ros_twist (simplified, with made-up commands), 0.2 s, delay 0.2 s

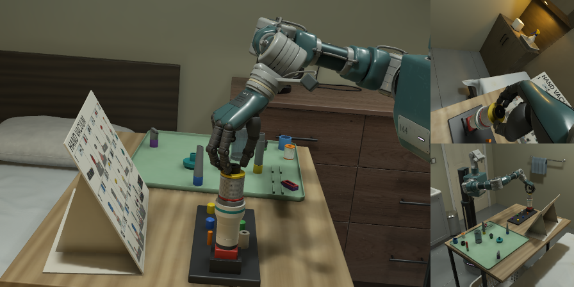R 571 166 235, 0 -1 -100, 93 37 -1, 32, tips 12 23 124, 25 69 125, 6 71 125, -10 41 60, -21 39 55. Base. Camera 880 1192 615, -24 -92 -31, -97 23 7

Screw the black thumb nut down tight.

twist: {linear: {x: 0.001, y: -0.002, z: -0.001}, angular: {x: 0.02, y: -0.01, z: 1.66}}
gripper: {position: 0.032}
thumb: {thumb_x: 0.000, thumb_y: 0.000, thumb_z: 0.000}
index: {index_x: -0.005, index_y: 0.001, index_z: 0.000}
middle: {middle_x: 0.000, middle_y: 0.000, middle_z: 0.000}
ring: {ring_x: 0.000, ring_y: 0.000, ring_z: 0.007}
little: {little_x: -0.001, little_y: -0.001, little_z: 0.006}
cmd_vel: {linear: {x: 0.000, y: 0.000}, angular: {z: 0.00}}
